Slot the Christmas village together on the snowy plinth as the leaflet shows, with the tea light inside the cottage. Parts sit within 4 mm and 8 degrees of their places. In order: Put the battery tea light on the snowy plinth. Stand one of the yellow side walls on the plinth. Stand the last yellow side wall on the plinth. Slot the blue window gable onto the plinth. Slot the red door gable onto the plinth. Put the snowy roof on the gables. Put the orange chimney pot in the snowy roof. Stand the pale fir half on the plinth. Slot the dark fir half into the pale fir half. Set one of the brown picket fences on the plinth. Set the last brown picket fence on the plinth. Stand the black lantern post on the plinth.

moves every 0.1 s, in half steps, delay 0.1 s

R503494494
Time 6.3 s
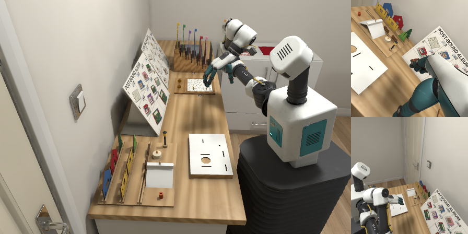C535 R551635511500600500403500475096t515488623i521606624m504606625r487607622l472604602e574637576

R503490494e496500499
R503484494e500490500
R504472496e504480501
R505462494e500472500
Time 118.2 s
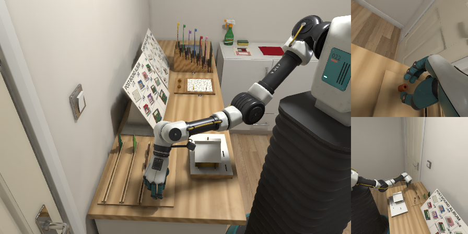C535 R488692407500600500470500405026t515526624i523567626m506567625r490540566l479539559e568630451

R501508499
hold
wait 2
R503498500
hold
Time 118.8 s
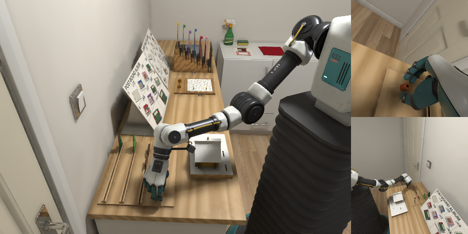C535 R488694407500600500470500405026t515526624i523567626m506567625r490540566l479539559e567629451

Rt500504500i500494500m500496500
hold
Rt500504500i500494500m500496500
Rt500504500i500494499m500495500
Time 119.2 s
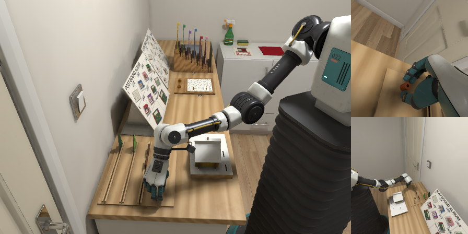C535 R488694407500600500470500405020t515529624i523563626m506565625r490540566l479539559e567629451

Ri500494500
Rt500504500i500495500m500495500
Rt500504500i500495500m500495500
Rt500499500i500500499m500495500
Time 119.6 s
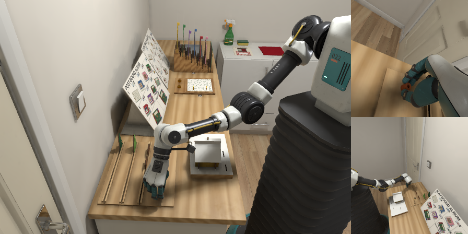C535 R488694407500600500470500405011t515532624i524557626m506560625r490540566l479539559e567629451

Rt500503499i500497499m500499499
Rt501508497i499496498m500498498r500500498l500500499
Rt501512497i499495499r500500497l500500497
Rm500497499l501500497
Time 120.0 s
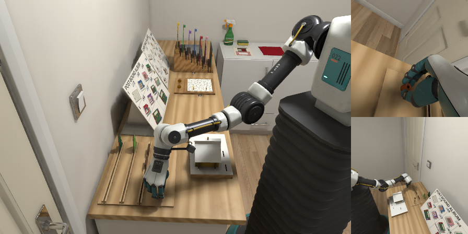C535 R488694407500600500470500405009t515532624i524555625m506558625r490540566l479539559e567629451

R503484500t501509498r500500497
R504462498i499495498m500495498r500500497l501501498
R509438505l500500498
R525420518r500500497l500500498
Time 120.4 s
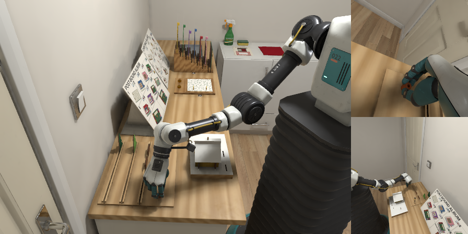C535 R488691407500600500470500405008t515535624i524555626m506559625r490540562l479539556e568630451

R542416537t501509497r500500497l500500498
R557420551t501511496i499495498m499494497l500501498
R564430560t501512496i498494498r500501498l500501498
R569436564l500501498
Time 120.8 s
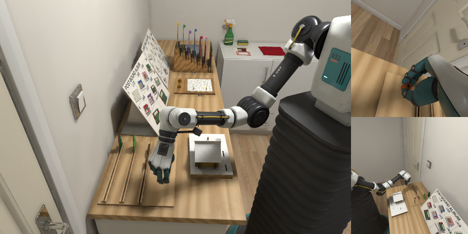C535 R494677413499600500469499405007t515535624i524555625m506558625r491540559l479540553e576637455

R570438566500498497500t500511497r500501498
R573442566r499501499l500501499
R573444566
R576448568501498499500
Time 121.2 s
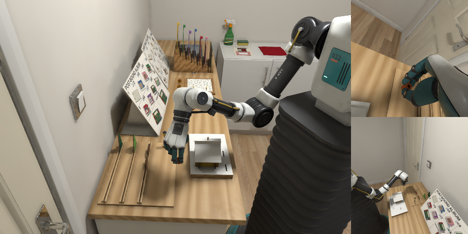C535 R507665425499600499470499405007t515535624i523555625m505558625r490541557l478541551e584644466

R576448568r500502499
R576452571
R576458571
R574468570499498499500
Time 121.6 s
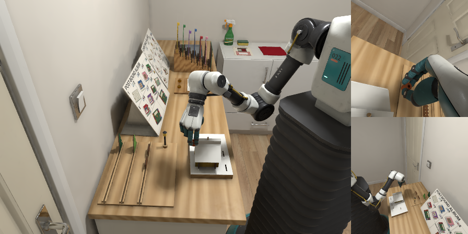C535 R521655439499600500470500404007t515535624i523555625m505558625r490543556l478541551e591647484

R564484557
R546508538500498497500
R525522518500498497500
R510518504
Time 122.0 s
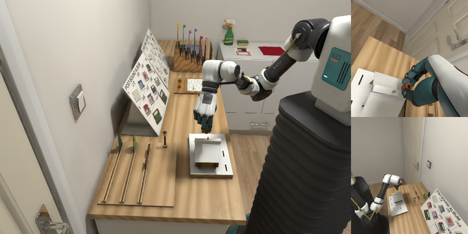C535 R533652450499600500471499404007t515535624i523555625m505558625r490543556l478541551e597641512

hold
hold
hold
hold
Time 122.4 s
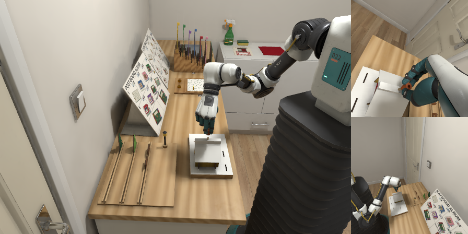C535 R534655451500600500472499404007t515535624i523555625m505558625r490543556l478541551e599640515

hold
R500500497499500499500
R498502496494500495500
R500506497493500493500
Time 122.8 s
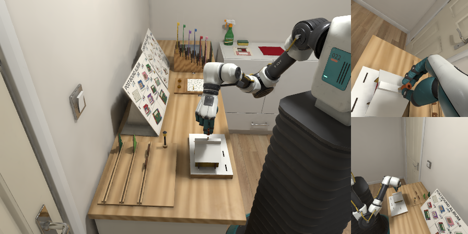C535 R534655451500600499472499404007t515535624i523555625m505558625r490543556l478541551e599640515

R500510497
R503512497
R501510496
R501510496
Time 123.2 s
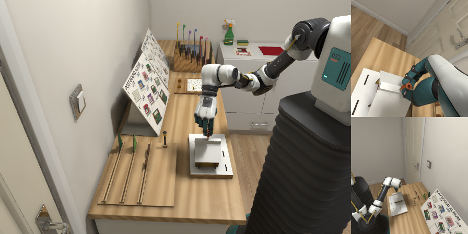C535 R534657451503600496472497404007t515535624i523555625m505558625r490543556l478541551e599638517

R500510497
R501510499
R501510499
R500510497
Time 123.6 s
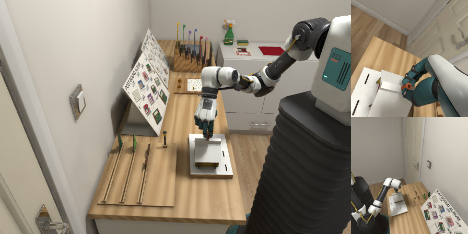C535 R534659451503600496472497404007t515535624i523555625m505558625r490543556l478541551e600639516

R500510497
R500508497
hold
hold
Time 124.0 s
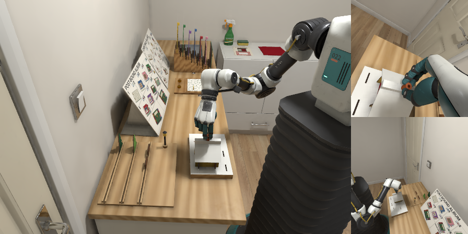C535 R534661451503600496472497404007t515535624i523555625m505558625r490543556l478541551e601640515

hold
Rt500506498i500497499m500497499
Rt500501500i500499500m500499500
Rt500498500i500502500m500502500
Rt500496500i500504500m500504500
Rt500494500i501511500m500507500r500499502l500499501
Rt500494500i500511500m500507500
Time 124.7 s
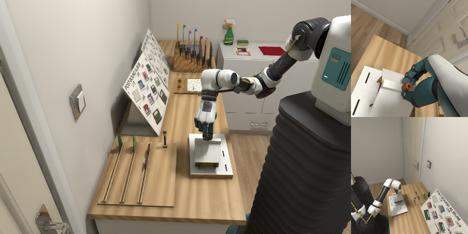C535 R534662451503600496472497404013t515532624i524557625m505561625r490543556l478541551e601641515

Rt500497500i500507500m501503500r500498506l500498505
Ri499502500r500499504
R499486499i500499500
R496462499500502500500r500500502l501500502
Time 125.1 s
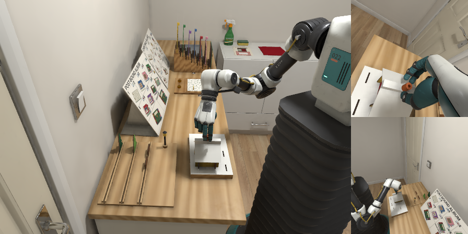C535 R534662451503600496472497404023t515528624i524566625m506566625r490541561l478539556e601641515

R479448505500510500500r500500502l501500502
R451458511500524500500t500501500
R427478519501536501500r500500502l500500502
R417494521501542501500r500500502l500500502
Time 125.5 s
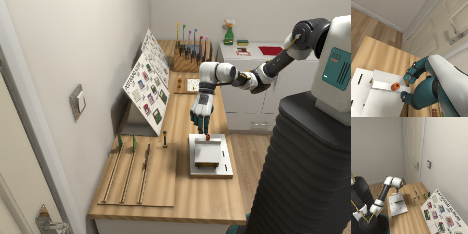C535 R528654453502600496463497407022t515528624i524565625m506565625r490541563l479539558e596637519

R417502521501542501500
R417506521501542501500r500499501
R417508524501542501500r500499501
R417510524501542501500
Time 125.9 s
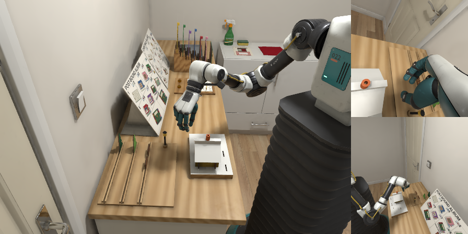C535 R512655458501600496439497421022t515528624i524565625m506565625r490540565l479539560e591638514

R417512524503542503500
R417514521503542503500
R416516523503542503500
R416518523501542501500
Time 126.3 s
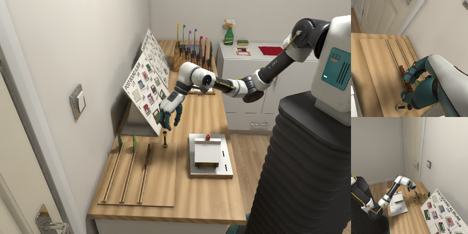C535 R496658462500600496419498441022t515528624i524565625m506565625r490540566l479539560e585640505

R417520524503542500500
R419522522504542501500
R419522522504542501500
R419524522503542503500
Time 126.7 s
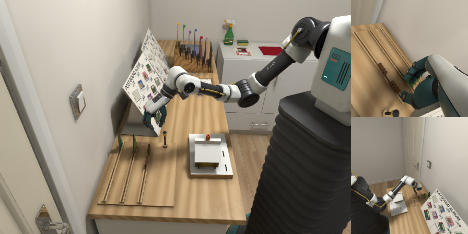C535 R479662467499600498406499465022t515528624i524565625m506565625r490540566l479539560e577639494

R417528524503542503500
R417534524501542501500
R427536522501536501500
R443538517501530501500
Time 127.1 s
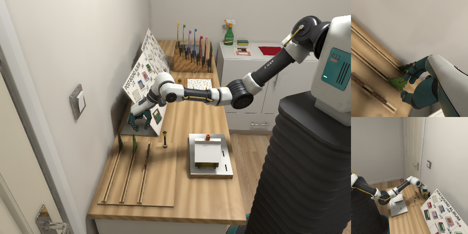C535 R463668472499600498400499492022t515528624i524565625m506565625r490540566l479539560e568634484

R465534508503520503500
R484518502
hold
hold
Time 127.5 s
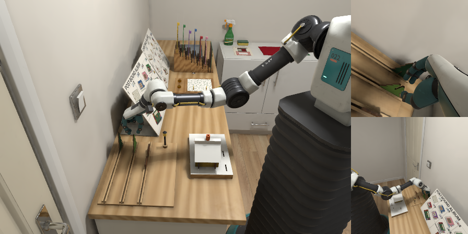C535 R456674474498600499400498504022t515528624i524565625m506565625r490540566l479539560e561629478

hold
R504498498
hold
R501502499501500499500t501502500i500499500
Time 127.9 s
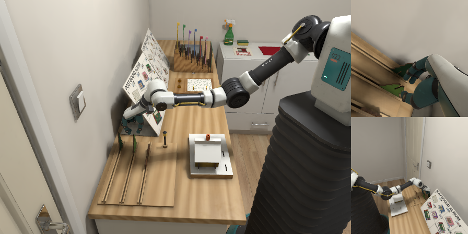C535 R456674474498600500400498504022t515528624i524565625m506565625r490540566l479539560e562629478

R500512497500502497500t501506498i499497499m500498499r500500499l500500499
R500532497500502497500t500501500i500499500m500499500r500501500l501500500
R501558499t500505499i499497499m500498499r500500499l500500499
R501568499t501508498i500496499m500496499r500500497l501500497
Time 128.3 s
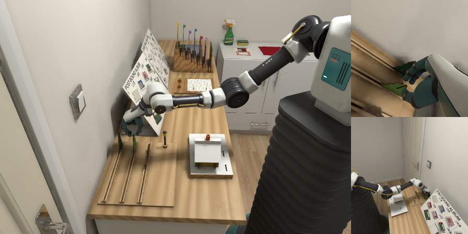C535 R456679474500600500400500504017t515532623i524563625m506564625r490540565l479539559e561628477

R504558498t500499501i500500501m500499501r500500501l500500501
R503538500t500499500i500500501m500500501r500500501l500500501
R503524500t499494502i500502501
R503514500i500501500r500500501
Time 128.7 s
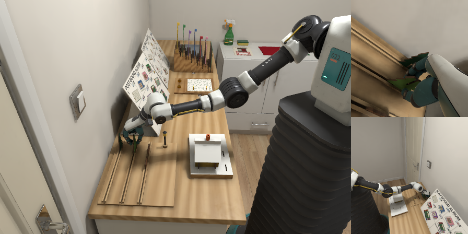C535 R456690474500600500400500504014t515533624i523562626m506563625r490540566l479539559e559627474

hold
hold
R503496497
hold
hold
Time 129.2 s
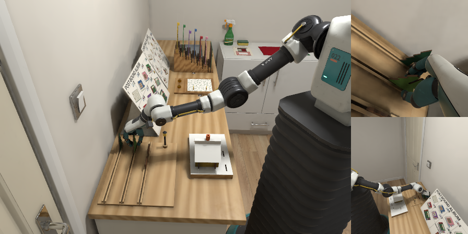C535 R456692474500600500400500504018t515531625i523563626m506563625r490540566l479539559e559626474

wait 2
R504494501
hold
R504494501
hold
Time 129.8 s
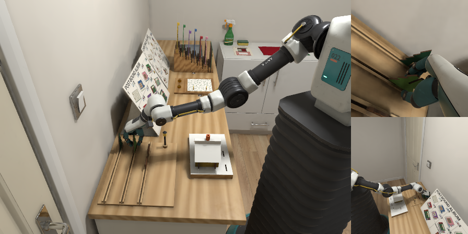C535 R456691474500600500400500504018t515531625i523563626m506563625r490540566l479539559e559626474

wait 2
Rt500506500i500494500m500496500
hold
Rt500506500i500494500m500495500
Rt500505500i500494500m500495500
Rt500505500i500494500m500495500
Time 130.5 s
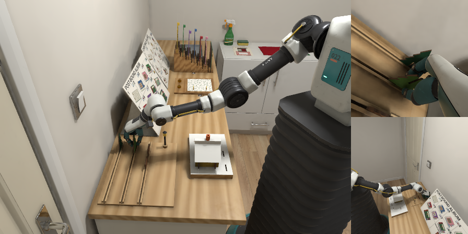C535 R456691474500600500400500504008t515536625i524558626m506559625r490540566l479539559e559626474

Rt500505500i500494500m500495500
R504484498t500500499i500498499m500495500
R506460500t501506498i499496498m500499499
R511432505t501512496i498493497m499497498r500500498l500500498
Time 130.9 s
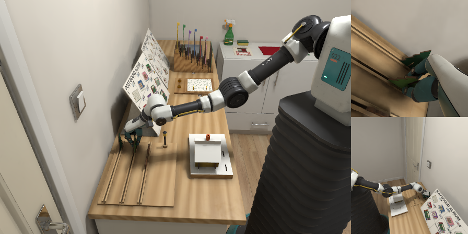C535 R456691474500600500400500504002t515538625i524554627m507554626r490540566l479539559e559627474

R526410513t502520493i499494497m499496497r500500497l501500497
R546408524t503520493m499493497
R569420535500498500500i499496498m500493496r500500497l501501497
R586438543i499496498r500500497
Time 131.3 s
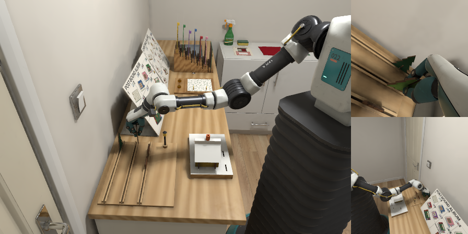C535 R460676476499600500400499505000t513538625i524550625m506555625r490540564l479539557e565632481

R600458545500498500500i498496498l500500498
R609474542r500500497l500500498
R613488537500500500500
R616498529499500501500i499496498r500500497l500501498
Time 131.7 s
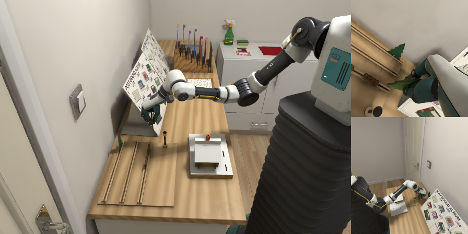C535 R477668485498600500400498504000t513538625i523550626m507555625r491540561l479540554e580639498

R618508517499498501500
R618514509
R617522500500498500500t505518493r499501499l500501499
R614526492
